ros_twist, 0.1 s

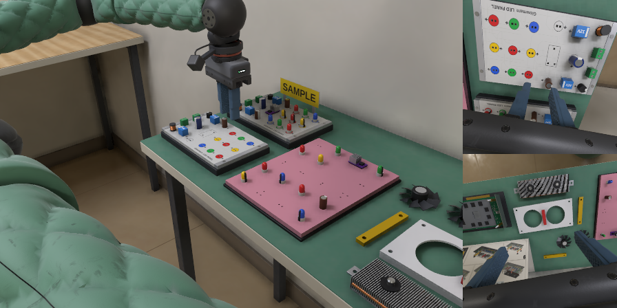R 560 -624 246, 0 0 -100, 0 100 0, 110. L 634 -49 52, 0 0 -100, 18 98 0, 31. Base. Camera 48 -723 459, 57 65 -50, 74 -68 -5

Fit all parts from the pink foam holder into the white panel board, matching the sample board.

right_twist: {linear: {x: 0.000, y: 0.000, z: 0.000}, angular: {x: 0.00, y: 0.00, z: 0.00}}
right_gripper: {position: 0.110}
left_twist: {linear: {x: 0.044, y: -0.202, z: 0.014}, angular: {x: 0.02, y: 0.02, z: -1.06}}
left_gripper: {position: 0.031}
cmd_vel: {linear: {x: 0.000, y: 0.000}, angular: {z: 0.00}}
